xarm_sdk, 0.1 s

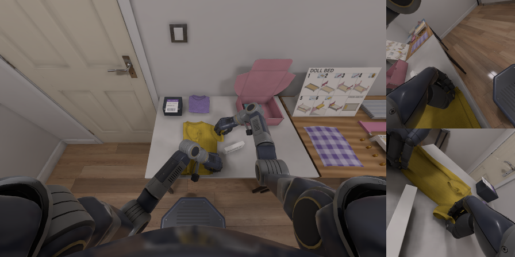R 528 -176 793, 1 6 -100, 5 100 6, 6, tips 16 40 121, 20 59 123, 4 63 123, -13 63 121, -27 65 109. L 310 -97 794, 0 1 -100, 6 100 1, 0, tips 16 -44 120, 20 -59 124, 4 -60 123, -13 -60 122, -28 -61 109. Base. Head 0 56. Camera 102 -1 1486, 56 0 -83, 0 -100 0
right.set_servo_cartesian([528.3, -175.7, 792.9, 176.8, 0.5, 176.9])
right.set_gripper_position(52)
right.move_thumb(15.8, 40.0, 120.9)
right.move_index(20.4, 59.0, 123.3)
right.move_middle(3.8, 62.8, 123.3)
right.move_ring(-12.6, 62.5, 121.4)
right.move_little(-27.4, 64.7, 109.5)
left.set_servo_cartesian([309.9, -97.1, 793.6, 179.3, 0.1, 176.7])
left.set_gripper_position(2)
left.move_thumb(16.3, -44.5, 119.6)
left.move_index(20.2, -59.3, 124.1)
left.move_middle(3.9, -60.1, 123.1)
left.move_ring(-12.6, -59.6, 121.5)
left.move_little(-27.6, -61.4, 109.1)
base.move(0.0, 0.0, 0.0)
head.move(0.0, 56.0)

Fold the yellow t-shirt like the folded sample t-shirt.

right.set_servo_cartesian([527.9, -174.4, 789.2, 177.0, 0.3, 176.9])
right.set_gripper_position(183)
right.move_thumb(14.8, 28.0, 123.9)
right.move_index(21.4, 65.0, 125.3)
right.move_middle(3.8, 65.1, 125.2)
right.move_ring(-12.6, 66.5, 121.4)
right.move_little(-27.4, 68.6, 109.5)
left.set_servo_cartesian([310.6, -92.6, 789.2, 178.9, 0.0, 176.8])
left.set_gripper_position(0)
left.move_thumb(16.5, -48.9, 117.9)
left.move_index(20.0, -51.8, 122.1)
left.move_middle(3.9, -58.4, 123.1)
left.move_ring(-12.6, -56.6, 121.5)
left.move_little(-27.6, -58.4, 109.1)
base.move(0.0, -0.1, 0.0)
